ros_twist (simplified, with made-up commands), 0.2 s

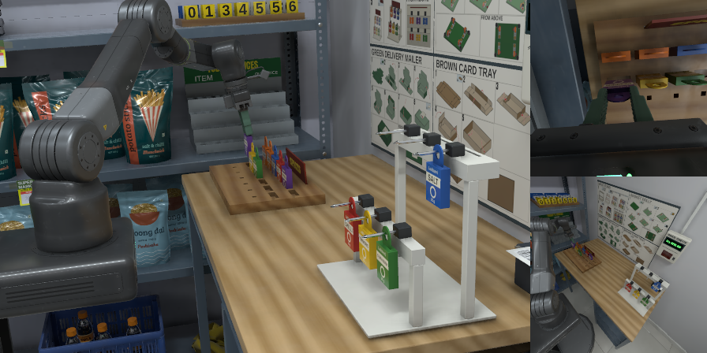R 518 588 134, 18 0 -98, -1 -100 0, 31. Base. Camera 200 -1248 504, 19 95 -27, 98 -21 -6

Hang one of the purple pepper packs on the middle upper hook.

twist: {linear: {x: -0.002, y: -0.050, z: 0.197}, angular: {x: 0.00, y: 0.00, z: 0.00}}
gripper: {position: 0.021}
cmd_vel: {linear: {x: 0.000, y: 0.000}, angular: {z: 0.00}}
